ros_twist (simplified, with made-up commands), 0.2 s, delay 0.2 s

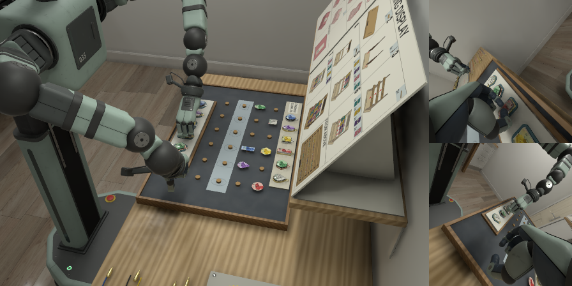R 452 -259 81, 0 0 -100, -10 100 0, 10, tips 15 23 90, 14 56 91, 5 37 62, -8 34 55. L 405 -28 42, 1 0 -100, 0 100 0, 0, tips 15 -29 90, 15 -48 92, 6 -36 62, -8 -34 55. Base. Camera 737 -904 805, -20 73 -65, 97 25 -3

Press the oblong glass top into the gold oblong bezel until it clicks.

right_twist: {linear: {x: -0.002, y: 0.000, z: 0.001}, angular: {x: 0.00, y: 0.00, z: 0.00}}
right_gripper: {position: 0.010}
right_thumb: {thumb_x: 0.000, thumb_y: 0.000, thumb_z: 0.000}
right_index: {index_x: 0.000, index_y: 0.000, index_z: 0.000}
right_middle: {middle_x: 0.000, middle_y: 0.000, middle_z: 0.000}
right_ring: {ring_x: 0.000, ring_y: 0.000, ring_z: 0.000}
left_twist: {linear: {x: -0.004, y: 0.000, z: -0.044}, angular: {x: 0.00, y: 0.00, z: 0.00}}
left_gripper: {position: 0.000}
left_thumb: {thumb_x: 0.004, thumb_y: -0.005, thumb_z: -0.009}
left_index: {index_x: 0.005, index_y: 0.011, index_z: -0.012}
left_middle: {middle_x: 0.004, middle_y: 0.000, middle_z: -0.008}
left_ring: {ring_x: 0.000, ring_y: 0.000, ring_z: -0.011}
cmd_vel: {linear: {x: 0.000, y: 0.000}, angular: {z: 0.00}}
